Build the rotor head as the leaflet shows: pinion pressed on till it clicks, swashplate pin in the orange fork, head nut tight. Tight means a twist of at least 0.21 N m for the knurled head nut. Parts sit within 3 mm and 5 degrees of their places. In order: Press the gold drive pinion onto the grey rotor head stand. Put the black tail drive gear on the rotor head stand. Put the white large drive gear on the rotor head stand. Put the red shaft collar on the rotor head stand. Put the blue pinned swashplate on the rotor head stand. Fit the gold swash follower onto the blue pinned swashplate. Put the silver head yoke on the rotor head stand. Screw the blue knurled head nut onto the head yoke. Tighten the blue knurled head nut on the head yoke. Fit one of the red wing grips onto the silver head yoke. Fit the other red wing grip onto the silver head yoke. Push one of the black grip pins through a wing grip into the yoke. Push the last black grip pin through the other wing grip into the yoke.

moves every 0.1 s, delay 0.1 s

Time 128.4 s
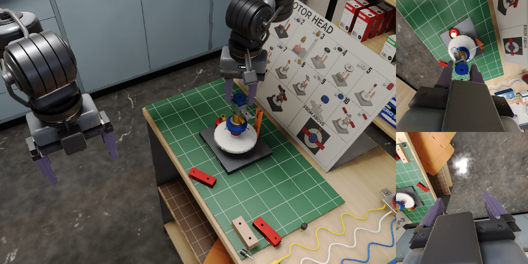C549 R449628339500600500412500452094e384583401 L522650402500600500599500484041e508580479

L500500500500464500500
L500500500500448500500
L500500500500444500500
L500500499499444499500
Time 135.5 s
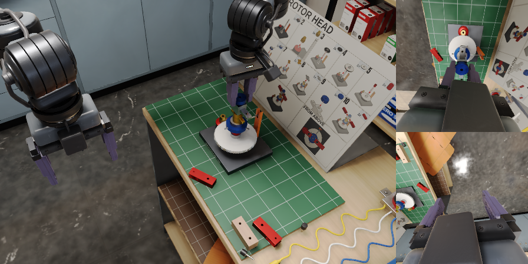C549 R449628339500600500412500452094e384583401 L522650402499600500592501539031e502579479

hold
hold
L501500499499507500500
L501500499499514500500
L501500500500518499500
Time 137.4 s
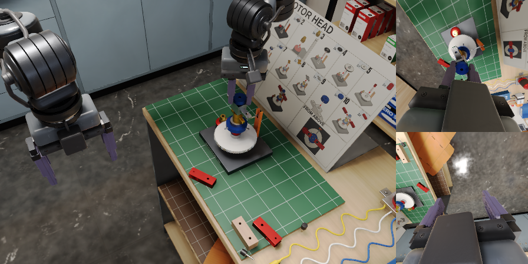C549 R449628339500600500412500452094e384583401 L522650402499600500600501491030e507580479

hold
hold
hold
L500500500500506500500
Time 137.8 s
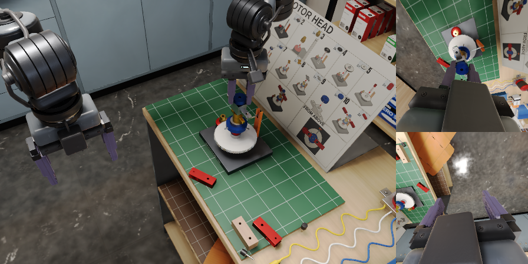C549 R449628339500600500412500452094e384583401 L522650402499600500600501495030e507580479

L500500500500514500500e501501498
L500500500500518500500
L500500500500517500500e503500498
L500500500500511500500
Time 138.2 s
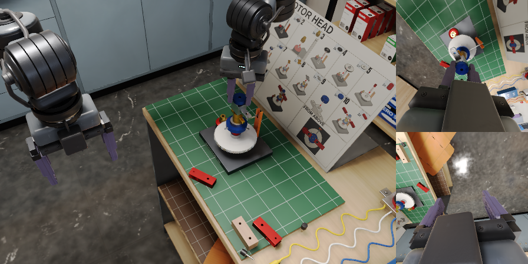C549 R449628339500600500412500452094e384583401 L522650402499600500597500476031e508580479

hold
L500500500500502500500
hold
hold
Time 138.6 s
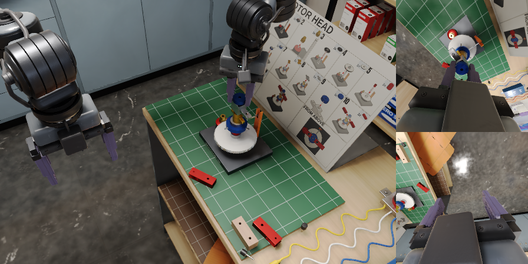C549 R449628339500600500412500452094e384583401 L522650402499600500595500470031e509580478

hold
hold
hold
L500500500500500500511
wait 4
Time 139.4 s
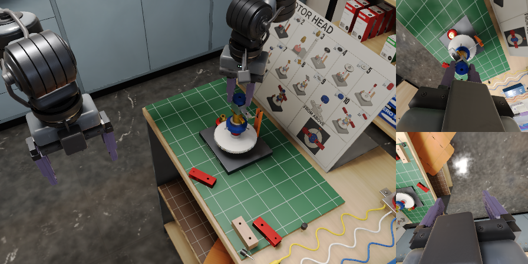C549 R449628339500600500412500452094e384583401 L522650402500600500595500470042e509580478

hold
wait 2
L500500500500487500500
L500500500500464500500
L500500500500449500500
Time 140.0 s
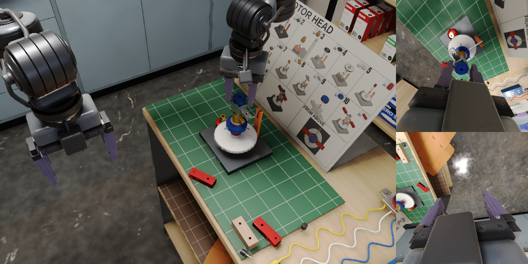C549 R449628339500600500412500452094e384583401 L522650402499600500599501485042e506580479

L500500500500444500500
L501499500500443500500
L500499500501444500500
L500500500501445499500
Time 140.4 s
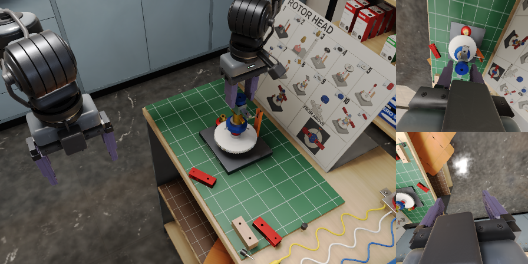C549 R449628339500600500412500452094e384583401 L523650402499600500575501566042e497578482

L500500499500444499500
L502500500500444499500
L500500500500444499500
L500500500500444499483
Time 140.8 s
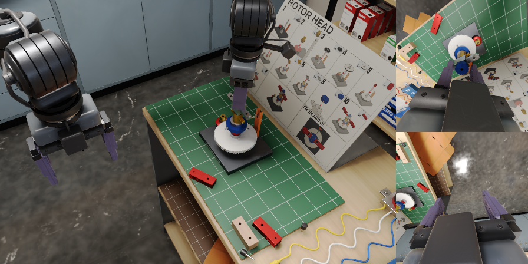C549 R449628339500600500412500452094e384583401 L523650402499600500498500600042e496576485

L500500500500444500500
L500500500500457500500
L500500500500481499500
L501499500500496499500
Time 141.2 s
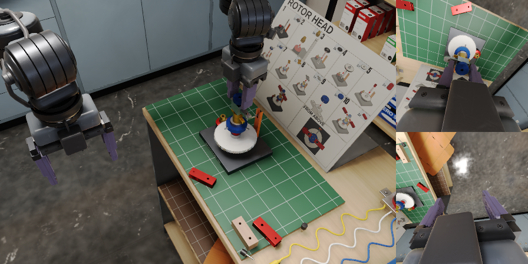C549 R449628339500600500412500452094e384583401 L522650402500600500433500574032e496576486

hold
hold
L501499500500500500490
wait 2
L501499500500510500500
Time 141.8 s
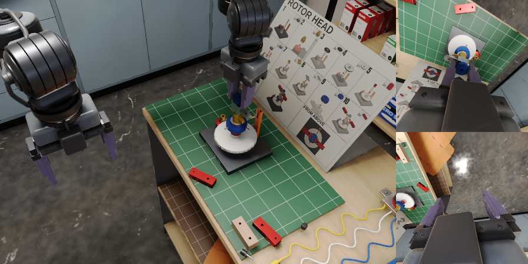C549 R449628339500600500412500452094e384583401 L522650402500600500432500574031e496576486

L501499500500520500500
L501500499500523500500
L500500500500522500500
L500500500500517500500
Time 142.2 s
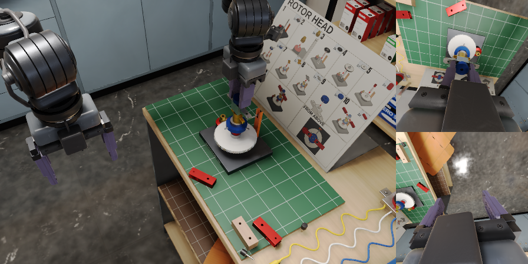C549 R449628339500600500412500452094e384583401 L523650402500600501454499589031e496576486

L500500500500493500500
hold
hold
hold
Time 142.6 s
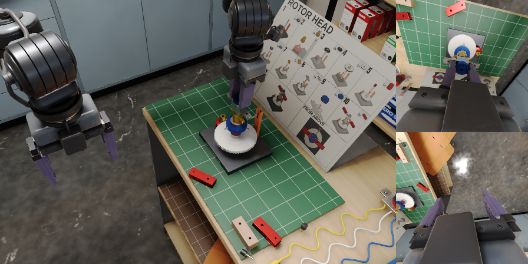C549 R449628339500600500412500452094e384583401 L523650402500600501453499588030e496576486

hold
L500500499500506500500
L500500499500513500500
L500500500500518500500
L501500500500518500500
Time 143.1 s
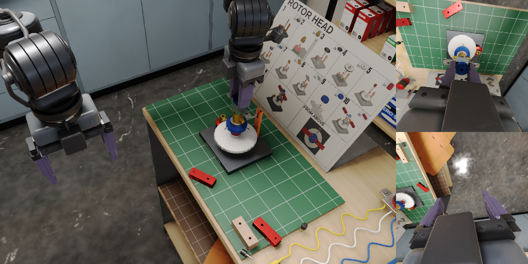C549 R449628339500600500412500452094e384583401 L522650402500600501466499594031e497576486

L501500500500511500500
L500500500500504500500
hold
hold
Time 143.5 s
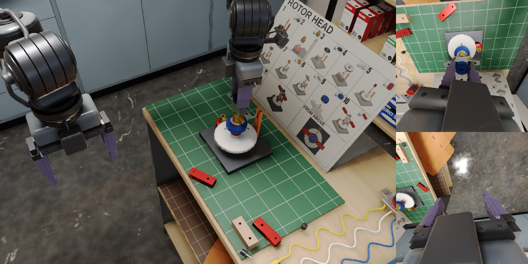C549 R449628339500600500412500452094e384583401 L523650402500600501475499597031e497576485

L500500500500501500511
hold
hold
hold
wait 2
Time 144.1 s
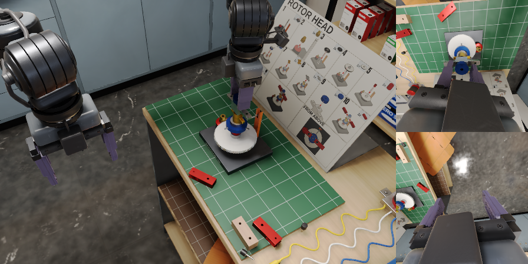C549 R449628339500600500412500452094e384583401 L523650402500600501476499597042e497576485

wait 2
L497491497500502500495
L493483492500504500500
L484488481500509500500
L476499470500515500500
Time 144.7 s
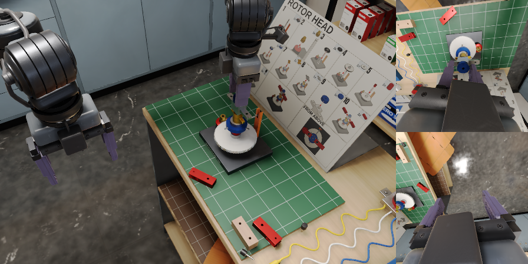C549 R449628339500600500412500452094e384583401 L519645398500600501483499599037e498577483

L475513468500519500500
L476525473500521501500
L480535479500520501500
L485541482500519501500
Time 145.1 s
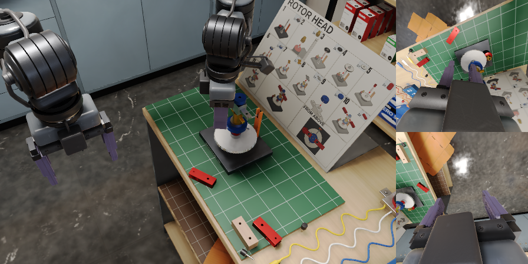C549 R449628339500600500412500452094e384583401 L508655385500600501513499599037e510582472

L487544484499519501500
L487544485499519501500
L487542486500518500500e515503469
L489539487499516500500
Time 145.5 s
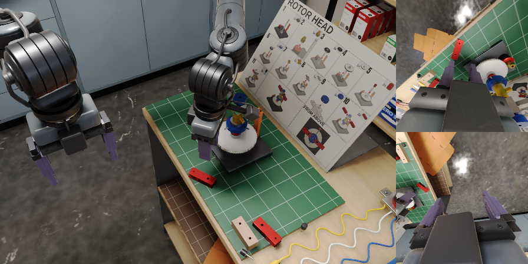C549 R449628339500600500412500452094e384583401 L503674379500600501541499591037e520584458

L492531491499511501500
L498521496
L499510499500501500500
L499503500
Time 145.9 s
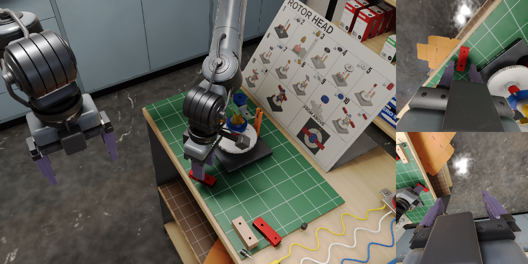C549 R449628339500600500412500452094e384583401 L501684376500600501550499586037e521584451

hold
hold
L499508501499501500500
L498517501
L499518501
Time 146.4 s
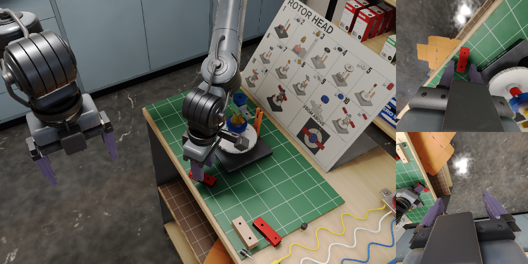C549 R449628339500600500412500452094e384583401 L501687377500600500551500586037e521584449

L499514500
L500512500
L500509500
L500505500
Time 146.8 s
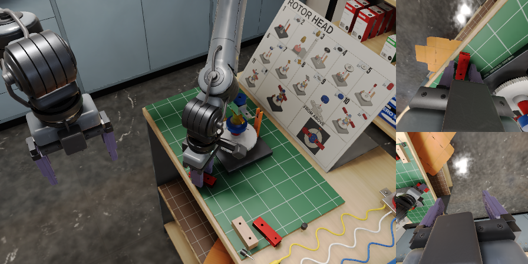C549 R449628339500600500412500452094e384583401 L500693376500600500551500586037e520584445

hold
hold
L500500500500500501463
hold
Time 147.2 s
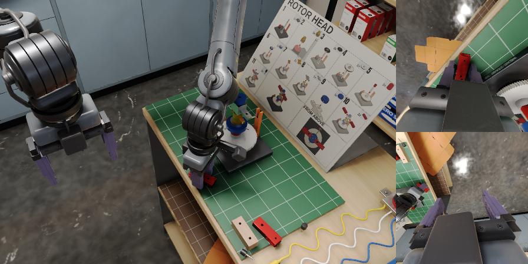C549 R449628339500600500412500452094e384583401 L500694377500600500551500586037e520584445

hold
hold
hold
hold
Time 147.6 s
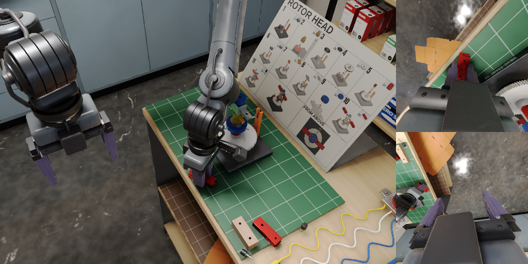C549 R449628339500600500412500452094e384583401 L500694377499600500551500586022e520584445

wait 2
L500488500
L500475500
L501468503500501500500
L501465506500502500500
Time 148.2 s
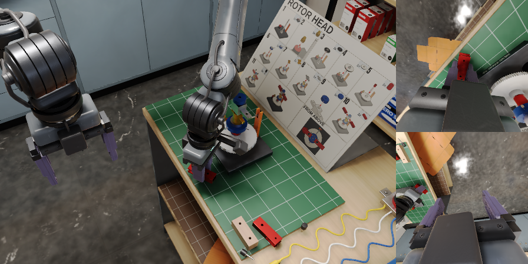C549 R449628339500600500412500452094e384583401 L500685377499600499552501586022e522584451

L503463513501505500500e501497529
L504462521501507500500e500496535
L506463531500510499500e501493540
L508464538500512499500e501490544
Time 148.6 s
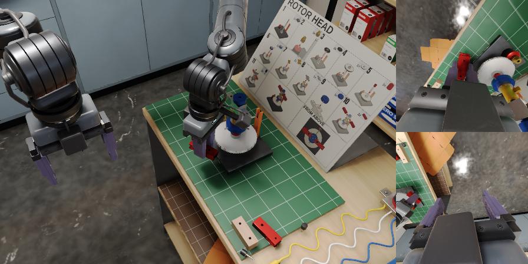C549 R449628339500600500412500452094e384583401 L502668386500600499560501580022e523582466

L509464541501513500500e497487544
L509465541501514500500e491486543
L508467542501514500500
L508471544501514500500
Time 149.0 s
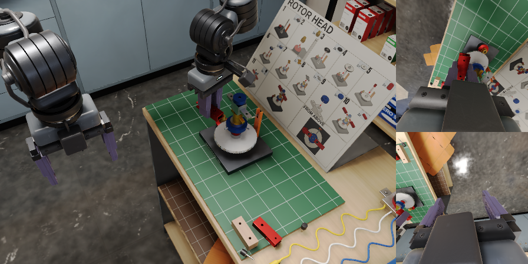C549 R449628339500600500412500452094e384583401 L506653404500600500575501566022e520576486

L509486547501515500500
L510505546501515500500
L509516534500511500500
L507519518500506500500
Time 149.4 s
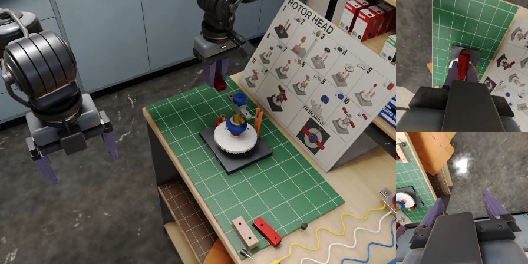C549 R449628339500600500412500452094e384583401 L510652422500600500587500549022e537563497

L505513502
L506505492
hold
L501500498
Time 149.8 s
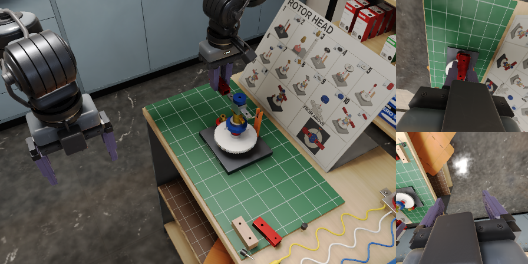C549 R449628339500600500412500452094e384583401 L512656421500600500588500547022e539564495

hold
hold
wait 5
L501499498
L503499496
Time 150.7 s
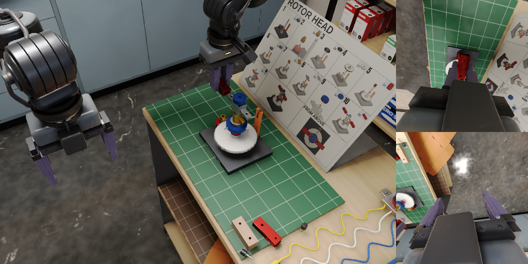C549 R449628339500600500412500452094e384583401 L512656421500600501588500547022e539564495

L503500496
L502500496
L501500496
L502500496
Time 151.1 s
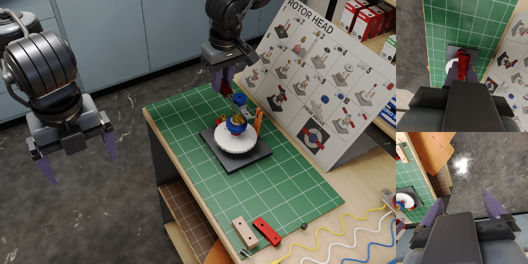C549 R449628339500600500412500452094e384583401 L513655419500600501588500547022e538566494

hold
hold
hold
L502500496e494503499
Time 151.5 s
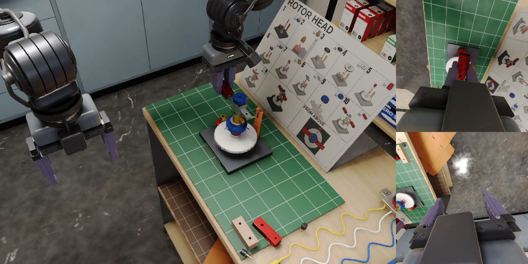C549 R449628339500600500412500452094e384583401 L514655418500600501588500547022e537566494

L505500491e491506496
L506500489e492508494
L506500490e493508493
L504500492
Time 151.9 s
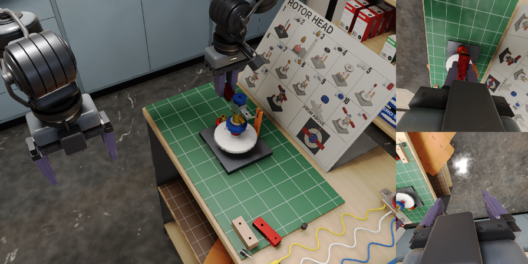C549 R449628339500600500412500452094e384583401 L515655415500600500588500547022e535568492

L503500494
L502500496
hold
hold
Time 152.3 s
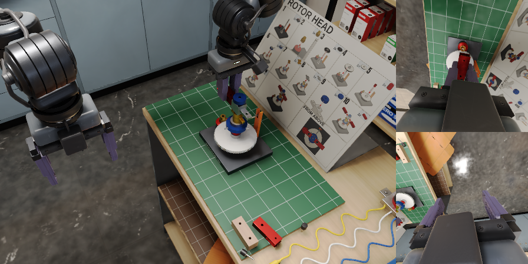C549 R449628339500600500412500452094e384583401 L517656413500600501588500547022e532570490

L501500500500501500511
hold
hold
hold
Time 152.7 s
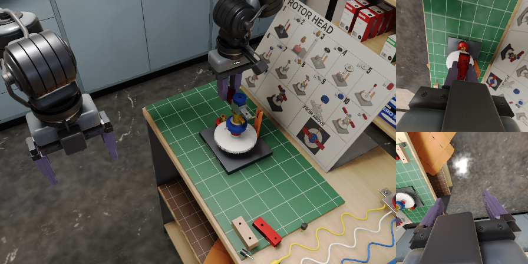C549 R449628339500600500412500452094e384583401 L517656413500600501589500546031e533570490

hold
L499500500
hold
hold
hold
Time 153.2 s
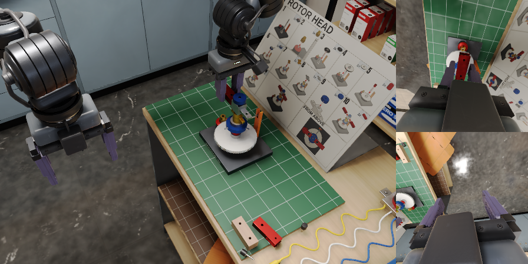C549 R449628339500600500412500452094e384583401 L517656413500600501589500546033e533570489

Le493500504
Le481502507
Le473503509
Le472502509
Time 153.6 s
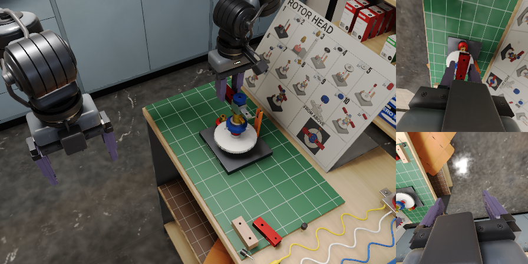C549 R449628339500600500412500452094e384583401 L517656413500600501589500546033e525571492

Le475501508
L500496499e476500506
L500487499e473500504
L500477499e464502501
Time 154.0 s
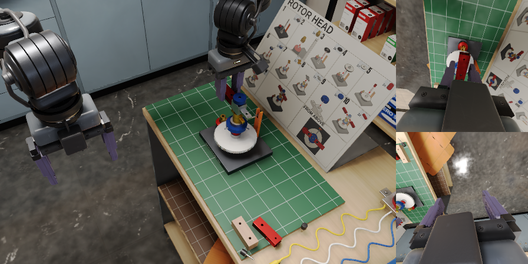C549 R449628339500600500412500452094e384583401 L516653412500600501589500547033e513571494

L500467499499500500500
L500464500
L500471501
L501481501
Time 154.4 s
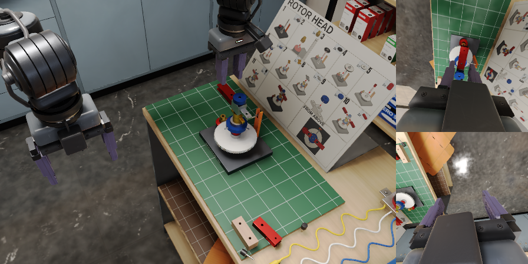C549 R449628339500600500412500452094e384583401 L516639413499600499588501547033e486572489

L501491500501500499500
hold
hold
hold
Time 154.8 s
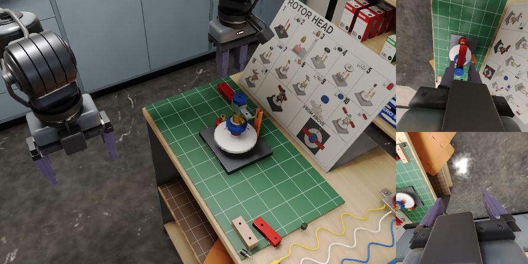C549 R449628339500600500412500452094e384583401 L517637413500600500588500547033e482571487

B502499500
B510493500
B523485500
B534478499
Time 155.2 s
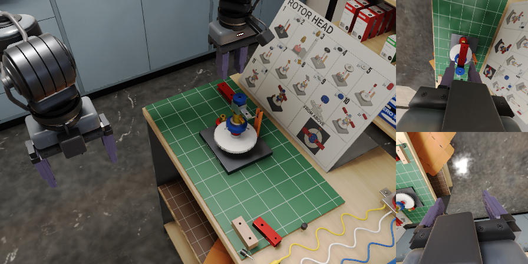C549 R448629334500600500412500452094e383583396 L516637408500600500588500547033e482572482

B539474499
B536475499
B528481499
B515490500
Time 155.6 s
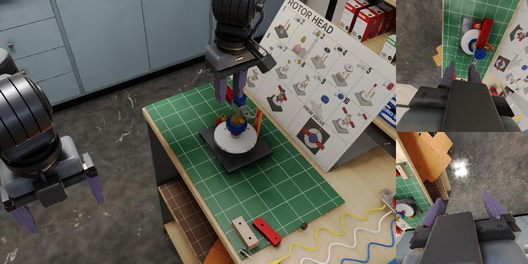C549 R446628314500600500412500453094e381583377 L514637387500600500589500546033e480572463

hold
hold
hold
hold
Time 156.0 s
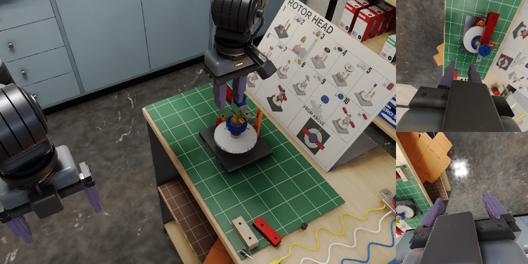C549 R446628314500600500412500453094e381583376 L514637387500600500589500546033e480572462

hold
L501501499500500500504
L504508491500499500500
L508517482500498500500
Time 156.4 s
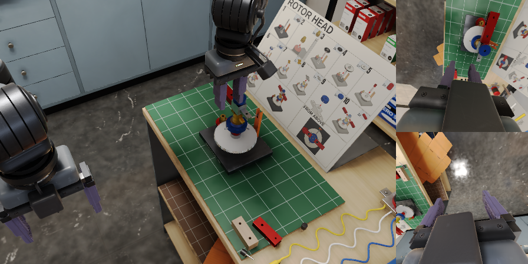C549 R446628314500600500412500453094e381583376 L515638385500600500588500547033e482573461

L514526473500497500500
L516532466500496500500
L517534463500495500500
L518534463499495500500
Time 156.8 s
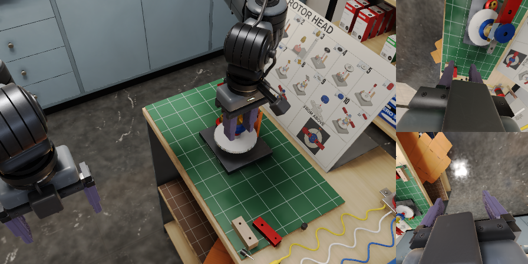C549 R446628314500600500412500453094e381583376 L522652371500600501585499552037e502580452

L518534463499495500500
L518534463500496500500
L517534463499496500500e527505462
L517534463499495500500e522502460
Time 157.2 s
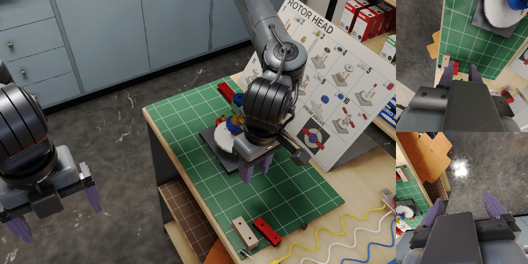C549 R446628314500600500412500453094e381583376 L530667355500600501582499558037e518583436

L516534464499495500500e519500456
L516532465499496500500e515498455
L510527476
L504521487499499500500
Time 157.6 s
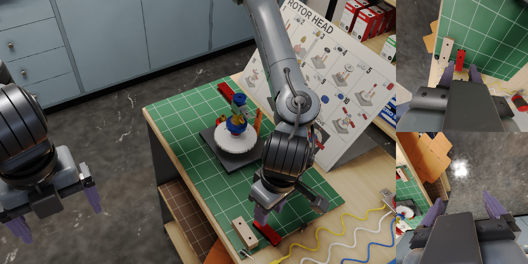C549 R446628314500600500412500453094e381583376 L536682341500600501578500563037e525583417

L501512496
hold
hold
hold
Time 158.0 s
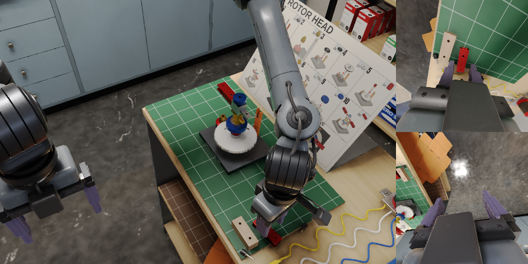C549 R446628314500600500412500453094e381583376 L537685340500600500578500563037e525582414

hold
hold
L500509500
L500517501
L500517500
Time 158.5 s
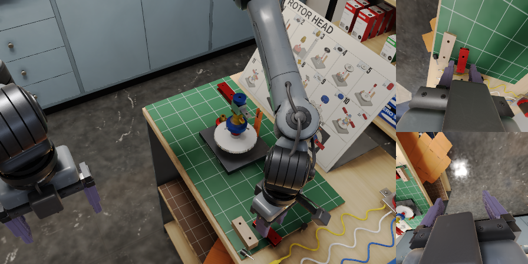C549 R446628314500600500412500453094e381583376 L537687340500600500578500563037e526582412

L500514500
L500512499
L500510500
L500505500
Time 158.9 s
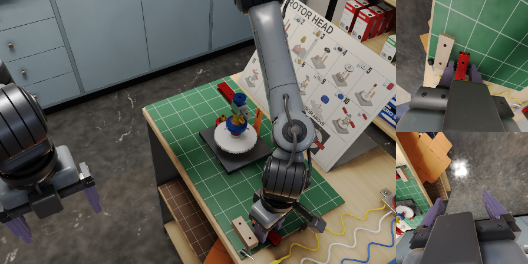C549 R446628314500600500412500453094e381583376 L537694340500600500578500563037e526581407

hold
L500500500
L500500500500500500463
hold
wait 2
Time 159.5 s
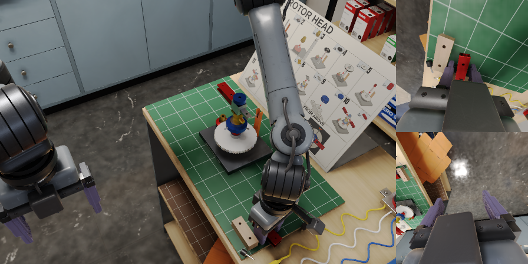C549 R446628314500600500412500453094e381583376 L537694340500600500578500563037e526581407

hold
hold
hold
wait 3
L500489503
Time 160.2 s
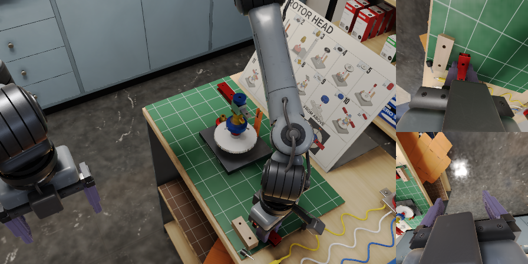C549 R446628314500600500412500453094e381583376 L537694340500600500578500563022e526581407

L499477509500501500500
L499469522500503500500e498505543
L498465532500505500500e495504551
L498464538501505500500
